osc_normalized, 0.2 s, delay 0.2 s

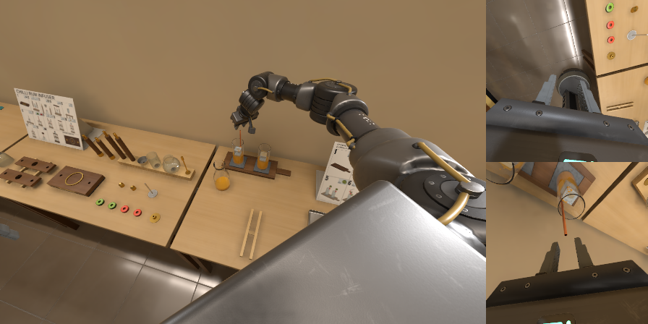R 718 -367 257, 46 0 -89, -1 100 -1, 30. L 505 394 383, 0 0 -100, 26 -96 0, 42. Base. Head -30 51. Camera 116 -38 834, 54 -31 -78, -50 -87 0

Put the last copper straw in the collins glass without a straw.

[-0.222, -0.143, 0.037, 0.002, 0.006, -0.022, 0.46, 0.000, 0.000, 0.000, 0.000, 0.000, 0.000, 0.24, 0.000, 0.000, 0.000, 0.000, 0.000]
